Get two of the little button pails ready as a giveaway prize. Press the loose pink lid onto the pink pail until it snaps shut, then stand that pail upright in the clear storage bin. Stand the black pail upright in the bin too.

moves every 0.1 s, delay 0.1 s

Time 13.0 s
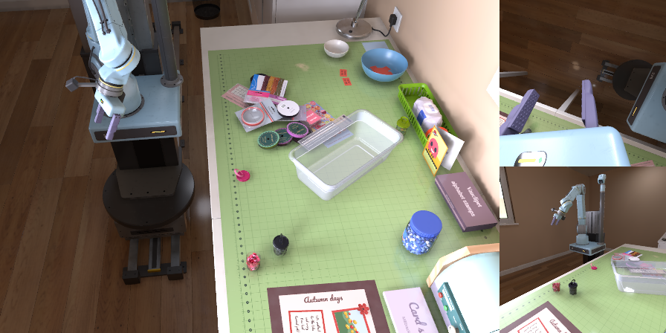C549 R392709469458585469444503583072e384626550

hold
B500500503
B502500509
B503500518
B505500528
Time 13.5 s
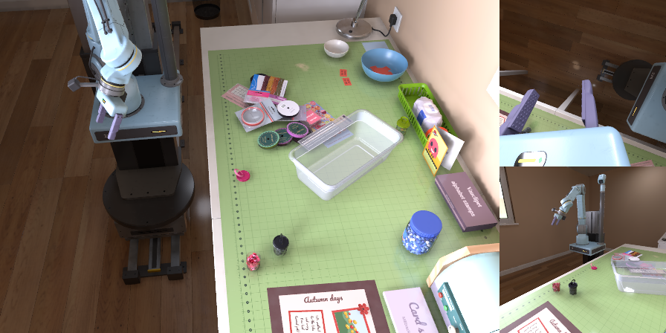C549 R394709469459585468443503582072e384626550

B507500537
B508500546
B509499553
B511498560
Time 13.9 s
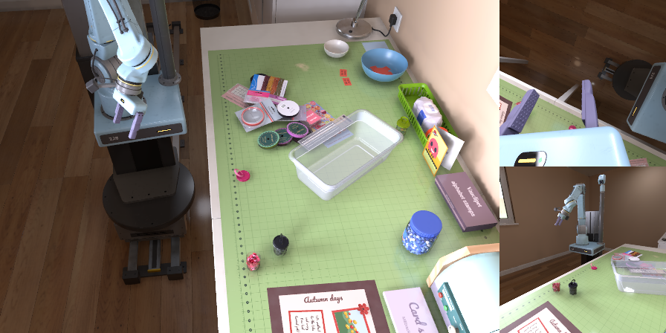C549 R410709469463585463432502573072e389626548

B513498565
B514497571
B514496575
B514496578
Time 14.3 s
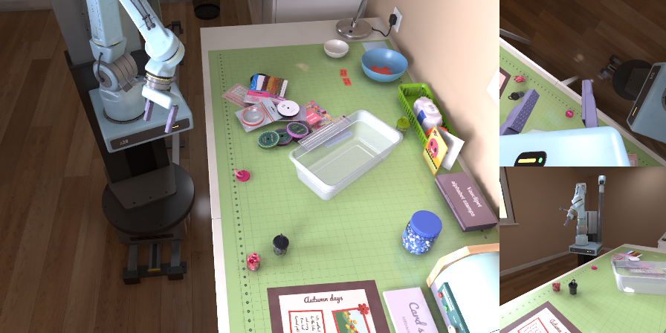C549 R431709473472585456418503557072e394626545

B514495579
B514493580
B514492581
B513492578
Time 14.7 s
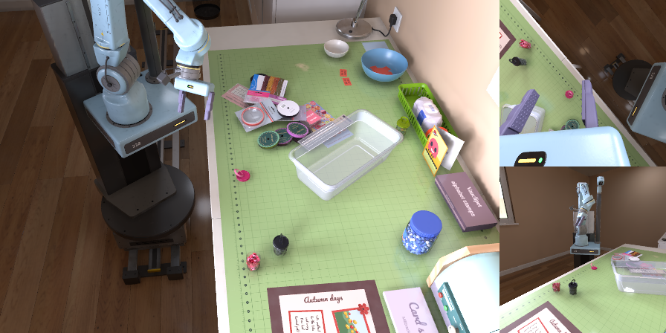C549 R453709482484585450406502535072e400626543

B512491576
B511491571
B510491567
B508491563
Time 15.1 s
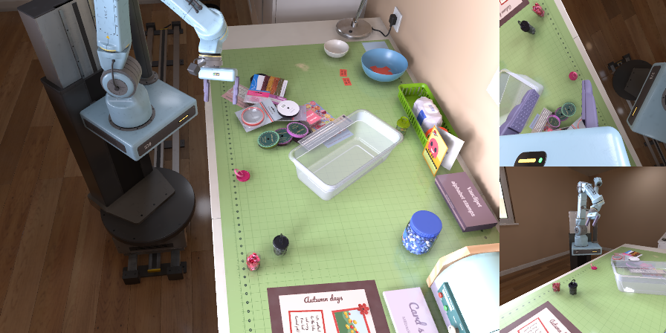C549 R469709495495585448401502513072e404626542

B507492557
B506493550
B504494541
B503496532
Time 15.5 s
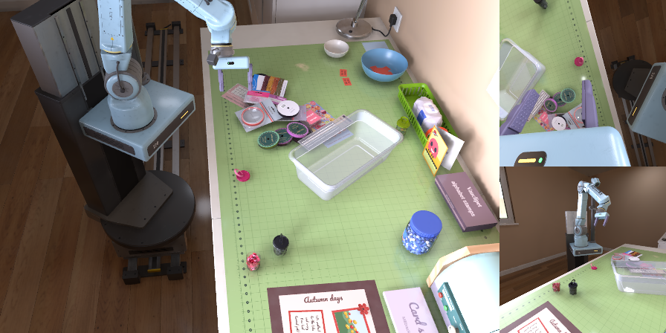C549 R477709504502585448400502499072e405626542

B503497523
B501498514
hold
hold
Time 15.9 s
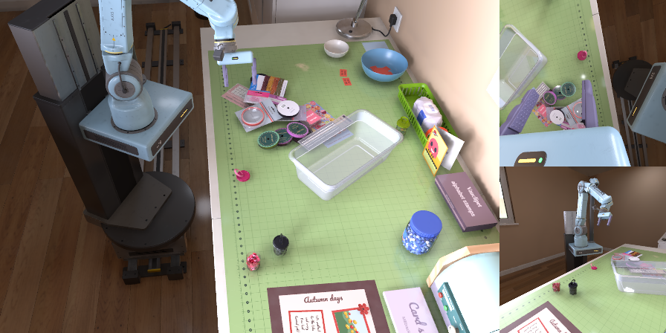C549 R480709509506585448400503493072e406626542

hold
hold
hold
R500502499500499500500
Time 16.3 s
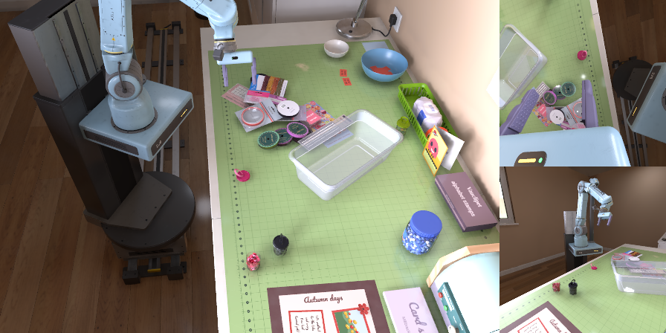C549 R480709509506585448400503493072e406626543

R501509495501495501500
R502517490501490501500
R503522487501486502500
R502524486502484502500
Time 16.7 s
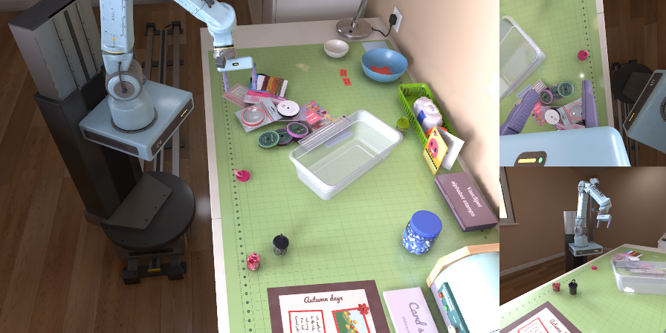C549 R481716506511586451402501480072e408626542

R502523486502483502500
R501522487502483502500
R501521488502483501500
R501520488501482501500
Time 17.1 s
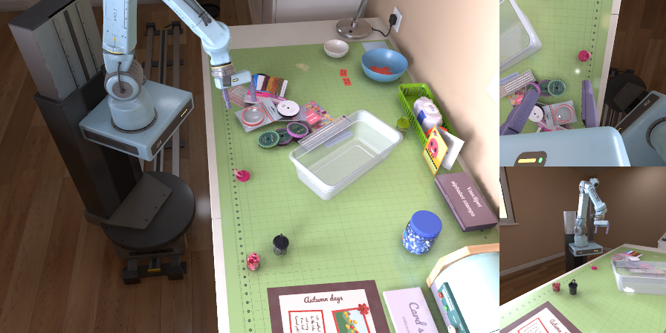C549 R481726500520588458411499455072e413627541

R501520488501482502500
R501519489502483502500
R501519489502483502500
R500519489502483502500
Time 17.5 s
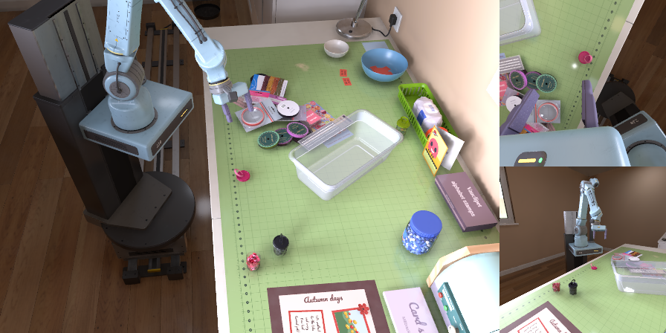C549 R482735495528590466426498433072e418629537

R500518490502485502500
R499517490502486502500
R499516491501486502500
R499516491501486501500
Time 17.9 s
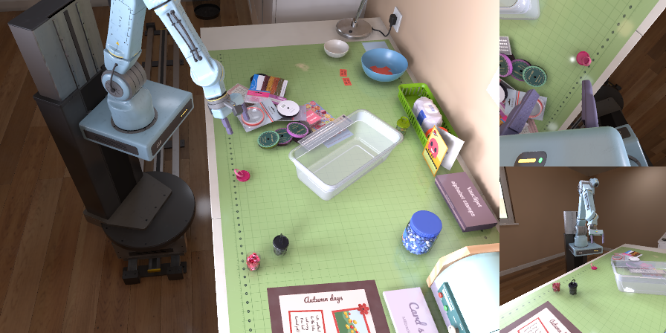C549 R482741491531592475441498419072e421630530

R499517491502487501500
R498518489502486502500
R498521488502485502500
R500526488502485502500
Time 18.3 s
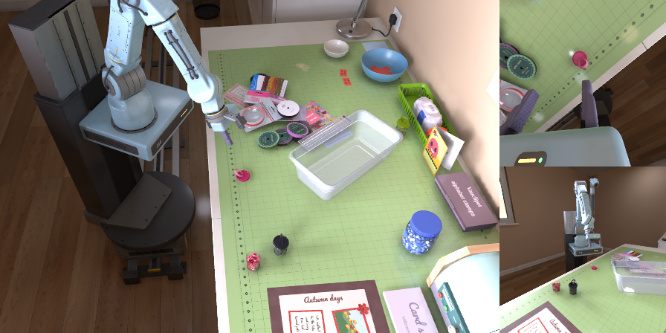C549 R481750486534593485462499407072e422635511

R503531489501485502500
R506534491501490501500
R507534492501496500500
R508529495
